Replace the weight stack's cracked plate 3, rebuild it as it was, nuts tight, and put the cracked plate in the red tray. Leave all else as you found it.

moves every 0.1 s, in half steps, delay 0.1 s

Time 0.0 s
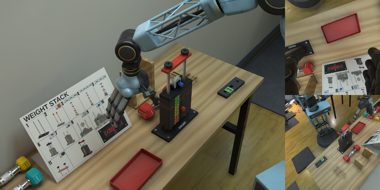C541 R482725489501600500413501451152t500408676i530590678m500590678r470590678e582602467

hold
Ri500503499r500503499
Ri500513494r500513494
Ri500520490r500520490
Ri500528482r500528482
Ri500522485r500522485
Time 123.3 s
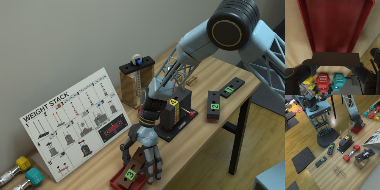C541 R480781466471586459579497439047t500463675i530594676m500534677r470595676e552623462

R502518504510500492500
R503514502517500485500
R503512499521500483500
R503510499523500484500
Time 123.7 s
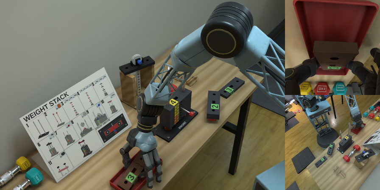C541 R480786467479592468579496439047t500463675i530594676m500534677r470595676e547625453

R503508502522500486500
R502510501519500486500t500523493m500465487
R500506500514500490500t500508498m500487497
Rt500499500m500500501
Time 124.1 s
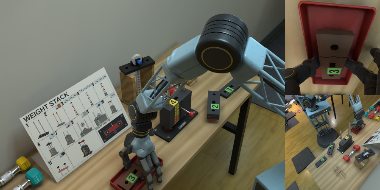C541 R480788468488597480579497439048t500463675i530594676m500534678r470595676e542627441

R503504499m500501500
Rt500498500
R503504499m500501499
Rt500495500m500504499
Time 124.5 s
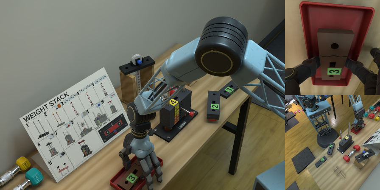C541 R480788468489597480579497439049t500463675i530594676m500535678r470595676e542627440

Rt500494500m500505500
Rt500493500m500506500
Rt500493500m500507500
Rt500492500m500508500
Rt500492500m500509500
Rt500491501
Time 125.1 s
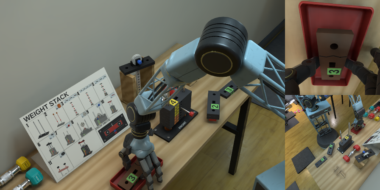C541 R481788467489597480579497439049t500462675i530594676m500534677r470595676e542627440

Rt500490501m500510501
Rm500511501
Rt500489501m500512502
Rt500488501m500513502
Rm500514502
Rt500487501m500515501
Rt500486501
Rm500516501
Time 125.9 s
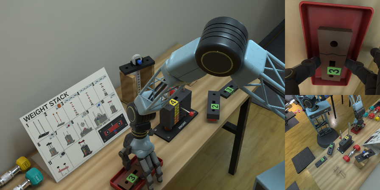C541 R480787467489597480579497439051t500461675i530594676m500535677r470595676e542626439

Rt500485501
Rm500517501
Rt500484501m500518501
hold
Rt500483501m500520502
hold
Rt500482501m500521502
Rm500522502
Rt500481502m500523502
Rm500523502
R502504501t500481502m500524502
R502490501t500476501i500513494m500529501r500512494
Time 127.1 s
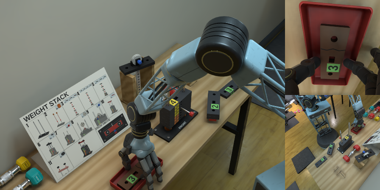C541 R481787467489597481579497439052t500460675i530594676m500536677r470595676e542626439

R502470501t500479501i500516492m500527501r500516491
R508446503t500477500i500517490m500527500r500519489
R517432507t500481500i500515490r500516489
R540426515501502498500t500501500i500516488m500497500r500516488
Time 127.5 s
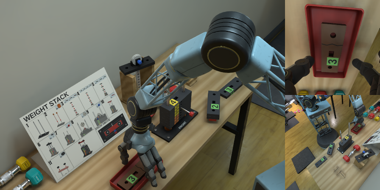C541 R482777468488597481579498439100t500440676i530613666m500563678r470614666e548619437

R566426523502504497500t500511500m500491500
R583432534505504496500t500513500m500489500
R589442543505502496500t500510500m500490500
R587450549503502495500t500506500m500490500
